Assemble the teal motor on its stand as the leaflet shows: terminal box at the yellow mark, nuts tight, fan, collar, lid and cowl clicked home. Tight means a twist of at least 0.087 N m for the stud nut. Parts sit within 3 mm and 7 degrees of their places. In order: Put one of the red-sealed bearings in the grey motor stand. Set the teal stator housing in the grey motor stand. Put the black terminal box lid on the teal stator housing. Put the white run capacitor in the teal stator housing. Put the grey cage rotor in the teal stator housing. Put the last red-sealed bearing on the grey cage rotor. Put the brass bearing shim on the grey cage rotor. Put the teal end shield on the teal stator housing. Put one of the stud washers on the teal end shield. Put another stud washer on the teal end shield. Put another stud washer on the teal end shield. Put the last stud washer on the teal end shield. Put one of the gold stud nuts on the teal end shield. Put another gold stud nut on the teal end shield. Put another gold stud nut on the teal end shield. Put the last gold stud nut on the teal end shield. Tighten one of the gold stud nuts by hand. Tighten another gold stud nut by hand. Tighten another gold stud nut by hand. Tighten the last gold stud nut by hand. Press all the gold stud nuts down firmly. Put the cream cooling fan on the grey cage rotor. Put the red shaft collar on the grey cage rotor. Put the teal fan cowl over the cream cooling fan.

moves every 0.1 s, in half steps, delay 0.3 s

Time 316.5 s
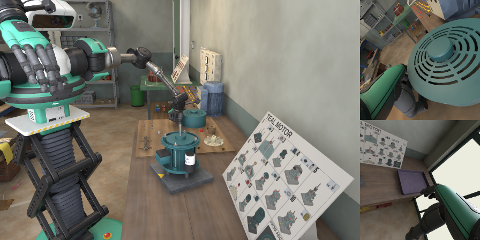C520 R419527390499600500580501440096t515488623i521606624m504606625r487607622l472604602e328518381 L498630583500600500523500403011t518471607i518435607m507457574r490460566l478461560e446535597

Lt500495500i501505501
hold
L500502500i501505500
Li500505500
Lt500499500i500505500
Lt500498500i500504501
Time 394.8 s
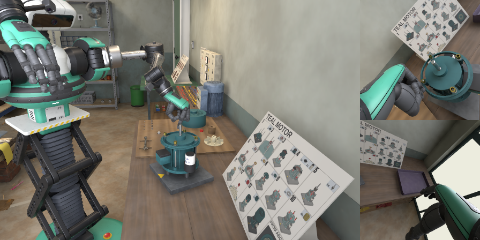C520 R419527390499600500580501440096t515488623i521606624m504606625r487607622l472604602e328518381 L499587475500600500404500529000t521456580i518454624m506456574r490460567l478461560e467526567

L524506526500502500500
L518500533
L514500529
L512500525
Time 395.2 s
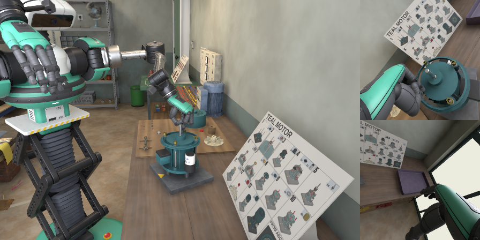C520 R419528390499600501580501440096t515488623i521606624m504606625r487607622l472604602e328518381 L502589470499600500406499534000t521456580i518454624m506456574r490460567l478461560e469526563

hold
Li499496501
Li499495502
hold
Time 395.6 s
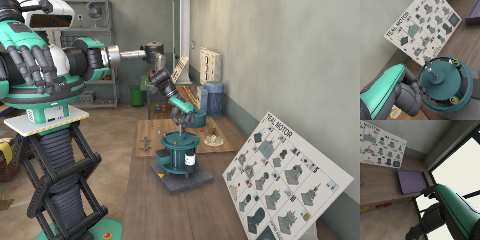C520 R419528388499600501580501440096t515488623i521606624m504606625r487607622l472604602e327518381 L503589471499600500407499536000t521456580i518456623m506456574r490460567l478461560e468526565

hold
L510500529i498494502
L502500530i498493502
L502500532i498493502
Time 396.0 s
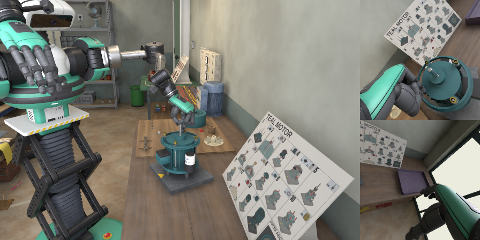C520 R419528389499600501580501440096t515488623i521606624m504606625r487607622l472604602e328518381 L503589471499600499407499536000t521457580i518456623m506456574r490460567l478461560e468526565

Li498494502
Li497495501
L510502527
Li497497501
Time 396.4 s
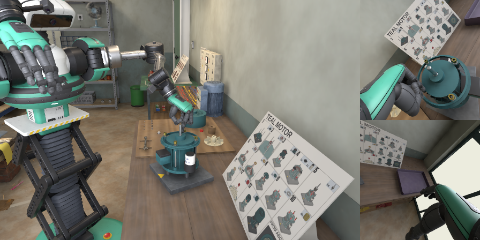C520 R419528389499600501580501440096t515488623i521606624m504606625r487607622l472604602e328518381 L501589471499600499407500536000t521456580i518452625m506456574r490460567l478461560e468526566

Li496494501
L510504529
L502502532i497499500
L494500536i497499500
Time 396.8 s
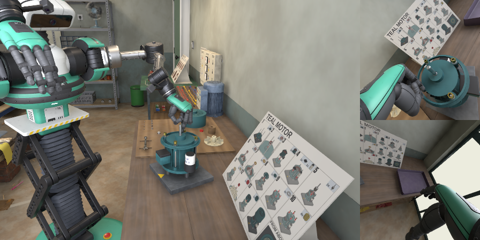C520 R419528389499600501580501440096t515488623i521606624m504606625r487607622l472604602e328518381 L501589471499600499407500537000t521456580i518450625m506456574r490460567l478461560e468526566

L490500537
L483494517i499502499
L484492495i500503499
L495492490
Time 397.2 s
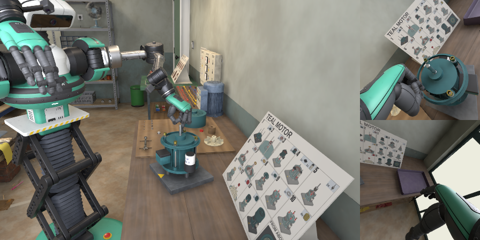C520 R419528389499600501580501440096t515488623i521606624m504606625r487607622l472604602e328518381 L500589474500600501406499535000t521456580i517449626m506456574r490460567l478461560e467526568

L508496497i500499500
L514498505i500499500
hold
hold
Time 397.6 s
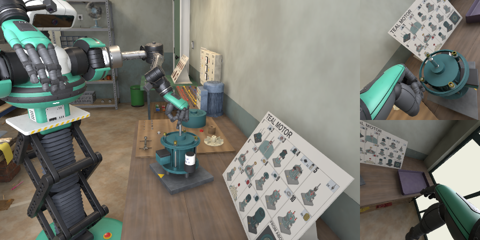C520 R420527390499600500580501440096t515488623i521606624m504606625r487607622l472604602e328518381 L498588476500600500406500535000t521456580i517453624m506456574r490460567l478461560e467526569

Li500498501
hold
hold
hold
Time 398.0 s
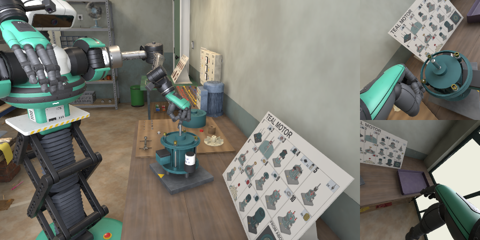C520 R420527390499600500580501440096t515488623i521606624m504606625r487607622l472604602e328518381 L500588477499600500406499535000t521456580i518455624m506456574r490460567l478461560e466526570

L500500500
hold
hold
hold
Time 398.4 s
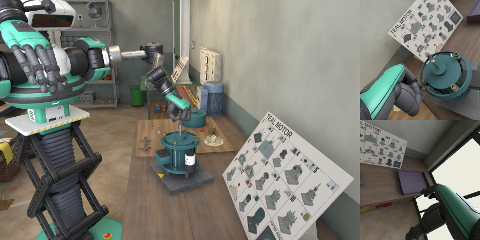C520 R419527390499600501580501440096t515488623i521606624m504606625r487607622l472604602e328518381 L499588476499600500406499535000t521456580i518453624m506456574r490460567l478461560e466526570

L498498496500486500500
L498498494500474498500e510488475
L496498494500468498500
L496498494500466500500
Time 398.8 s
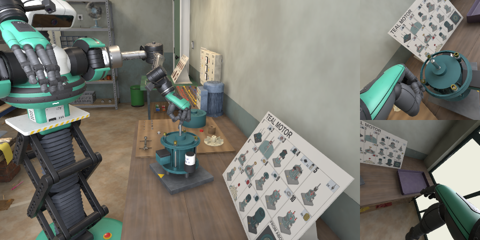C520 R419527390499600500580501440096t515488623i521606624m504606625r487607622l472604602e328518381 L499588476499600500406499533000t521456580i518453624m506456574r490460567l478461560e466526569

L498498494500466500500
L498498494502468500500
L496500494502468500500
L496500494500468500500
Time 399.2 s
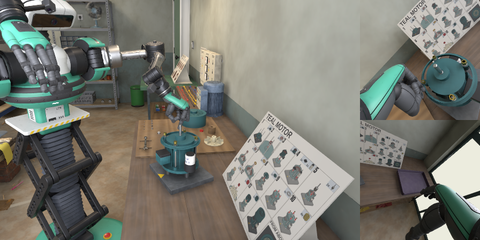C520 R419527390499600500580501440096t515488623i521606624m504606625r487607622l472604602e328518381 L499587475500600500400500509000t521456580i518453624m506456574r490460567l478461560e469525563

L496498494500468498500
L498498494500470498500
L498500496500482500500
hold
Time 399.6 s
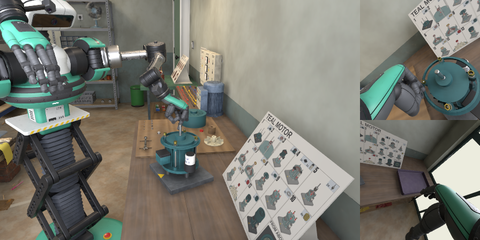C520 R419527390499600500580501440096t515488623i521606624m504606625r487607622l472604602e328518381 L498587473500600500401500485000t521456580i518453624m506456574r490460567l478461560e471525555

hold
L500498500500500500500
L500500496
L507502480502498500500e502492474
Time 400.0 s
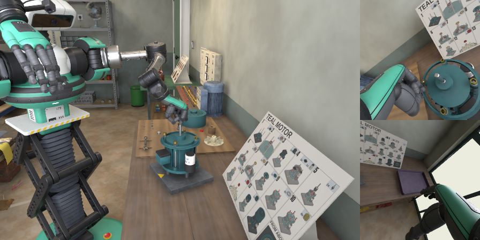C520 R419527390499600501580501440096t515488623i521606624m504606625r487607622l472604602e328518381 L498587473500600500404500474000t521456580i518453624m506456574r490460567l478461560e471525551

L516506467
L528508478
L534510502
L520504527
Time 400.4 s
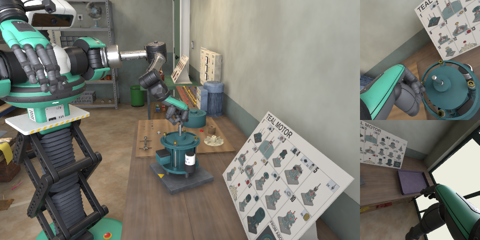C520 R419527390499600500580501440096t515488623i521606624m504606625r487607622l472604602e328517381 L499587470500600500404500473000t521456580i518453624m506456574r490460567l478461560e472524548

L499500540
L492500532i499499500
hold
L492500526
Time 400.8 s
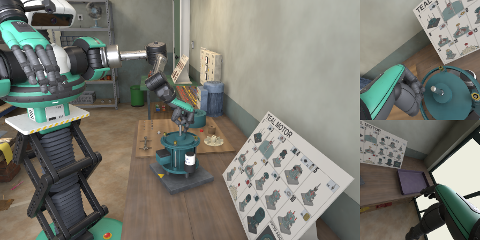C520 R420527390499600501580501440096t515488623i521606624m504606625r487607622l472604602e327517381 L504589470500600500404500473000t521456580i518453624m506456574r490460567l478461560e472525547

L492500526502498502500i499498501
L490500525
L486500525i498497501
L482500525
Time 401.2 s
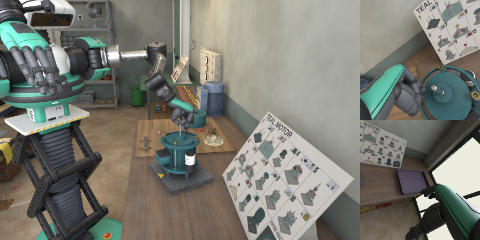C520 R420528388499600501580501440096t515488623i521606624m504606625r487607622l472604602e327517381 L504589470501600499403500474000t521456580i518453624m506456574r490460567l478461560e472525550

L482500525i498500500
Li498503499
L486502527
L484502527
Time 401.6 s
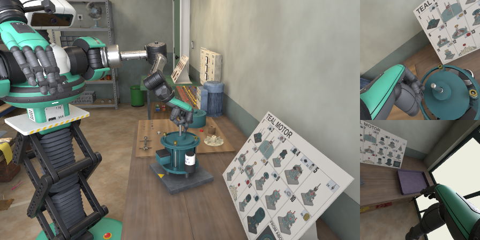C520 R420528388499600501580501440096t515488623i521606624m504606625r487607622l472604602e327517381 L502589470501600498403500474000t521456580i518448626m506456574r490460567l478461560e471525550

L480500527i499505498
L478500527i499506498
L476500526i498507498
L472500524i498510497
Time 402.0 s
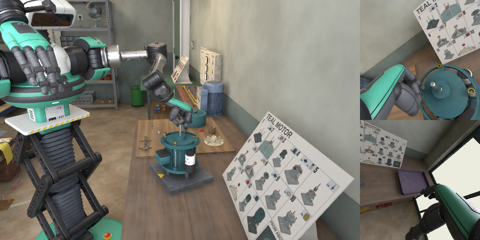C520 R420528389499600501580501440096t515488623i521606624m504606625r487607622l472604602e327517381 L502588469501600498403500474000t521456580i517446626m506456574r490460567l478461560e472525550

L470500522i499513496
L475496518i499513496
L490490495i500504499
L502496496i500499500
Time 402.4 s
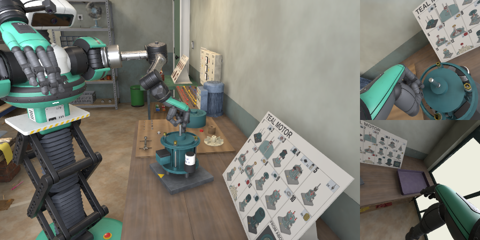C520 R420528389499600501580501440096t515488623i521606624m504606625r487607622l472604602e327517381 L499589470500600500403500474000t521456580i516448626m506456574r490460567l478461560e472525549

L510500507
L507498509
Li500498501
Li500498501
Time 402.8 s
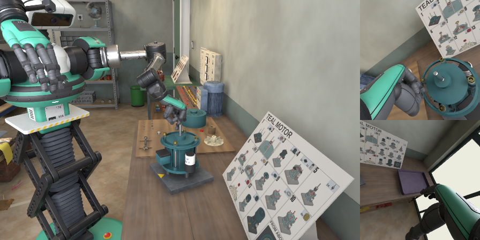C520 R419527390499600500580501440096t515488623i521606624m504606625r487607622l472604602e327517381 L497587472500600500404500473000t521456580i518455624m506456574r490460567l478461560e471525549

hold
L502502498500502500500i499498501
L507506482500516500500e500492494
L514508473500530500500
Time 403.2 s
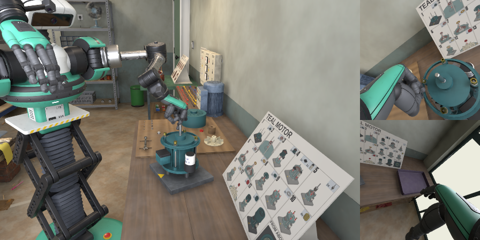C520 R419527390499600500580501440096t515488623i521606624m504606625r487607622l472604602e327517381 L497587473500600500404500473000t521456580i518453624m506456574r490460567l478461560e471525550

L523506481500536500500i500499500
L532504500498534498500
L522504524498520500500
L507502539i500498501
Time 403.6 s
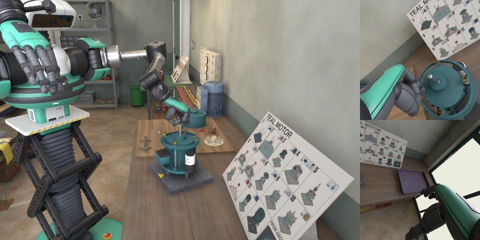C520 R419527390499600501580501440096t515488623i521606624m504606625r487607622l472604602e328518381 L500589469500600501401500488000t521456580i517453624m506456574r490460567l478461560e471524550

L502500534i499498501
Li499498501
L502502528502498500500i499496501
Li498495502
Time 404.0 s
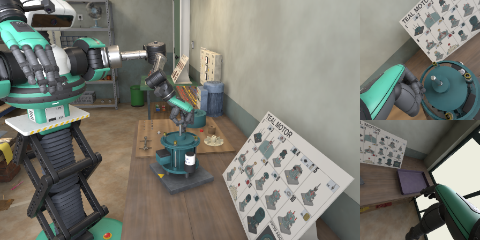C520 R419528389499600501580501440096t515488623i521606624m504606625r487607622l472604602e327518381 L503589470500600499400500501000t521457580i519456623m506456574r490460567l478461560e471525556

L500502528i499496501
L496502528i498496501
L494502530i498496501
L494504532504496500500i497495501
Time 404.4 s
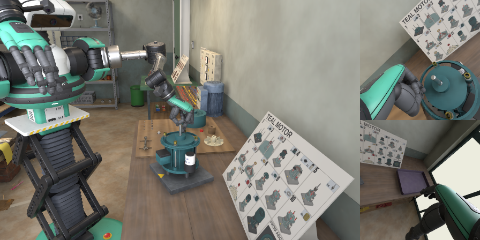C520 R419528389499600501580501440096t515488623i521606624m504606625r487607622l472604602e327518381 L503589470500600498400500502000t521456580i518455624m506456574r490460567l478461560e470525557

L496504532i497495501
L496504532i496496501
L496504532i498501500
L494504532i498503499
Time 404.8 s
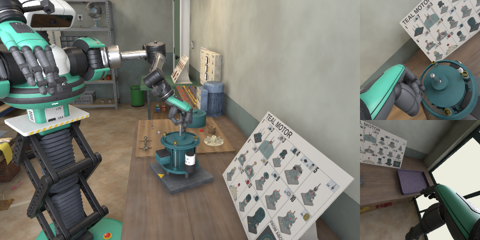C520 R419528388499600501580501440096t515488623i521606624m504606625r487607622l472604602e328518381 L501588470501600498400501503000t521456580i518449625m506456574r490460567l478461560e470525558

L494504534i498505498
L490504533i498506498
L484504533i499509497
L480502533i499512496
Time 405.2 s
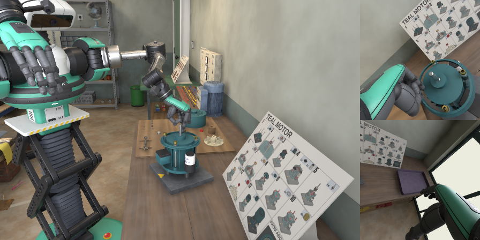C520 R420528388499600501580501440096t515488623i521606624m504606625r487607622l472604602e328518381 L500588470501600498400501503000t521456580i517445627m506456574r490460567l478461560e470525558

L483492511i500506498
L491492491i500501500
L503494490i500498501
L512496503
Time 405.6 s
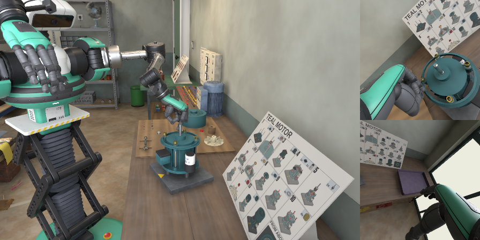C520 R420527391499600500580501440096t515488623i521606624m504606625r487607622l472604602e328518381 L497588475500600500400500501000t521456580i517453624m506456574r490460567l478461560e469525560

hold
hold
hold
hold
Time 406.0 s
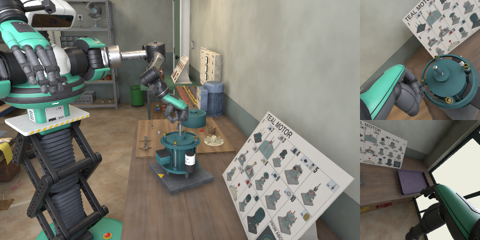C520 R420528389499600501580501440096t515488623i521606624m504606625r487607622l472604602e328518381 L498587474500600500400500500000t521456580i517452625m506456574r490460567l478461560e470525560

L503506478
L511510459e509492458
L526510470
L537506492
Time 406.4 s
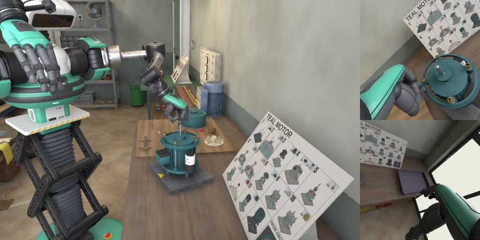C520 R419527390499600500580501440096t515488623i521606624m504606625r487607622l472604602e328518381 L498587474500600500400500500000t521456580i517452625m506456574r490460567l478461560e470525560

L525504522
L507502539
L502502534502500500500
Li499499500
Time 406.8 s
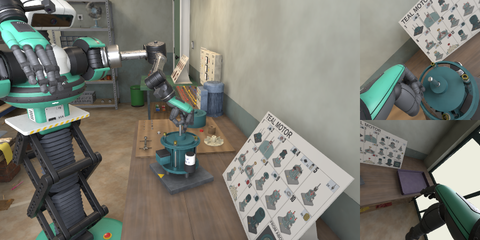C520 R419527390499600501580501440096t515488623i521606624m504606625r487607622l472604602e328517381 L503589470500600500400500500000t521456580i518453624m506456574r490460567l478461560e471525554

Li498499500
hold
Li498501500
Li499501500
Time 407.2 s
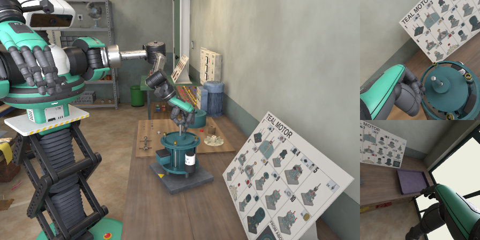C520 R419528388499600501580501440096t515488623i521606624m504606625r487607622l472604602e327517381 L503589470500600499400500502000t521456580i518452625m506456574r490460567l478461560e470525557

hold
L500502532i498498500
L492502532
L486502533i498499500
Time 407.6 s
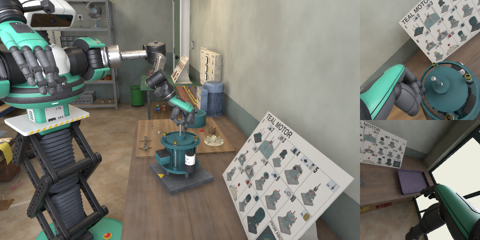C520 R420528388499600501580501440096t515488623i521606624m504606625r487607622l472604602e327517381 L504589470500600499400500502000t521456580i518453624m506456574r490460567l478461560e470525557

L488502533i497497501
Li497499500
hold
Li498505498
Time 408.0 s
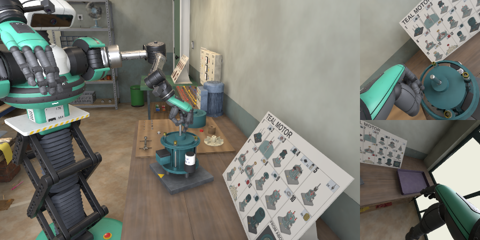C520 R420528388499600501580501440096t515488623i521606624m504606625r487607622l472604602e328517381 L502589470500600498400501503000t521456580i517447626m506456574r490460567l478461560e470525558

Li499506498
Li499507498
L490502535i499507498
L480502535i499508497
